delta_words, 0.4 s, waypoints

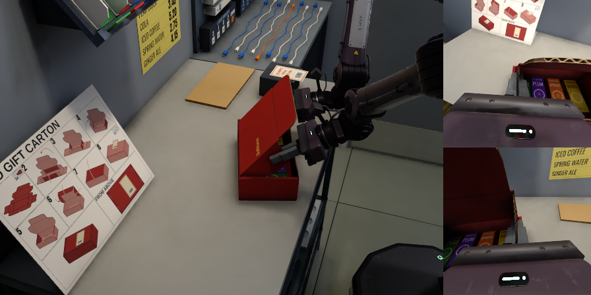R 135 775 1213, -97 23 4, 5 2 100, 2. L 127 756 971, -87 50 2, 2 0 100, 2. Base. Camera 891, 0 60 80, 100 1 0

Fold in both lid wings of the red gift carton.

R left 30 near 50 ccw 4 close 2 L left 10 near 50 ccw 4 close 2 B477494459
